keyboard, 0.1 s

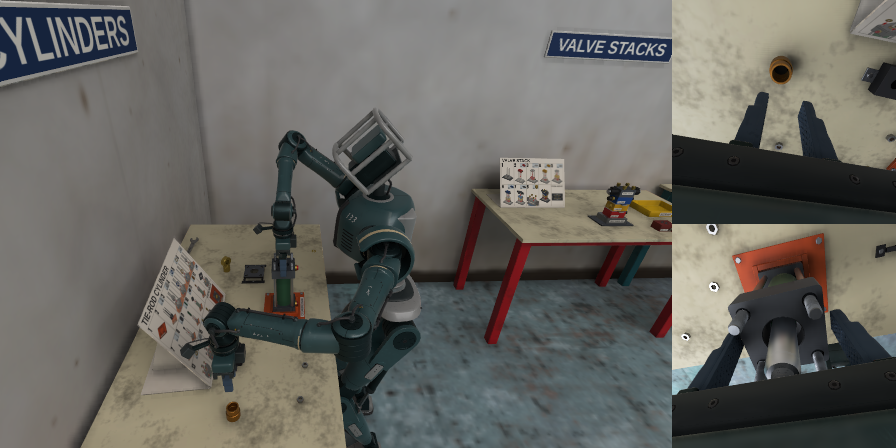R -144 766 1080, 0 100 -1, -12 1 99, 92. L -229 827 650, 1 100 1, -10 -1 99, 33. Base. Camera 967, 2 48 88, 100 -5 0

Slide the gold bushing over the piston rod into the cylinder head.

R> r16 L> a1 f13 s1 z19
